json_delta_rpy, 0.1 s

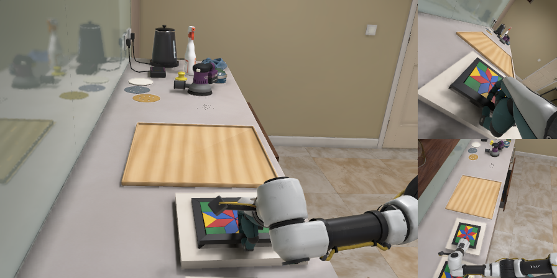R 543 -381 34, -2 -15 -99, -23 -96 15, 6, tips 18 32 107, 18 61 108, 7 45 63, -10 43 56, -22 42 51. Base. Camera 881 235 548, -34 -86 -38, -94 34 6

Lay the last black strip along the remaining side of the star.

{"arm": {"position": {"x": 0.0, "y": 0.5, "z": -1.8}, "grip": 0.00}}
